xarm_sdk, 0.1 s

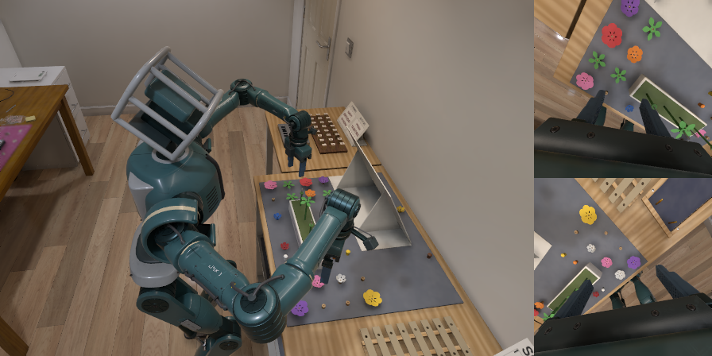R 432 -278 247, 0 0 -100, -50 -87 0, 110. L 444 204 177, 0 -1 -100, 40 -92 1, 61. Base. Camera 174 -807 1000, 12 76 -64, 99 -14 2
right.set_servo_cartesian([431.6, -277.9, 246.5, -180.0, 0.3, -30.1])
right.set_gripper_position(850)
left.set_servo_cartesian([444.3, 204.2, 176.8, 179.5, 0.1, 23.3])
left.set_gripper_position(473)
base.move(0.0, 0.0, 0.0)

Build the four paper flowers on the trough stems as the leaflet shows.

right.set_servo_cartesian([431.5, -278.3, 245.8, -180.0, 0.3, -30.1])
left.set_servo_cartesian([441.6, 246.7, 148.7, 179.8, 0.0, 29.0])
base.move(-0.2, 0.0, 0.0)
